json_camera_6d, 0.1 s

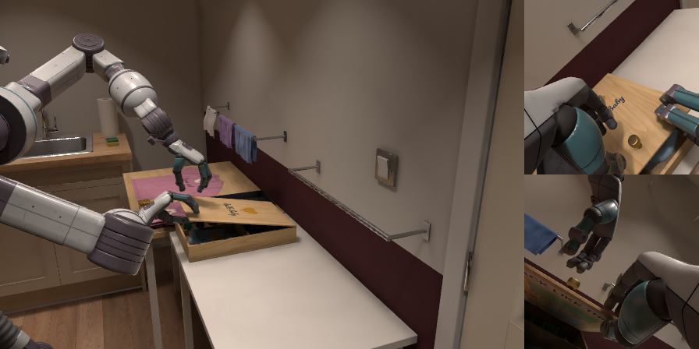R -240 132 1487, 84 34 43, 42 -90 -12, 16, tips 22 40 153, 30 76 155, 6 76 155. L -251 43 1571, -3 95 31, -100 -2 -2, 42, tips 21 -27 153, 30 -89 155, 6 -89 155. Base. Camera 1543, -1 -95 -31
{"right": {"position": [-0.240, 0.132, 1.487], "rotation": [-0.348, -0.281, 0.895, 0.422, -0.899, -0.118], "gripper": 0.016, "thumb": [0.022, 0.040, 0.153], "index": [0.030, 0.076, 0.155], "middle": [0.006, 0.076, 0.155]}, "left": {"position": [-0.251, 0.043, 1.571], "rotation": [0.017, 0.312, -0.950, -0.999, -0.021, -0.025], "gripper": 0.042, "thumb": [0.021, -0.027, 0.153], "index": [0.030, -0.089, 0.155], "middle": [0.006, -0.089, 0.155]}, "base": [0.000, 0.000, 0.000]}

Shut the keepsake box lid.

{"right": {"position": [-0.240, 0.132, 1.487], "rotation": [-0.349, -0.281, 0.894, 0.422, -0.899, -0.118], "gripper": 0.016, "thumb": [0.021, 0.039, 0.154], "index": [0.030, 0.077, 0.154], "middle": [0.006, 0.077, 0.155]}, "left": {"position": [-0.249, 0.056, 1.554], "rotation": [0.008, 0.300, -0.954, -0.999, -0.037, -0.020], "gripper": 0.042, "thumb": [0.022, -0.027, 0.153], "index": [0.030, -0.089, 0.155], "middle": [0.006, -0.089, 0.155]}, "base": [0.000, 0.000, 0.000]}
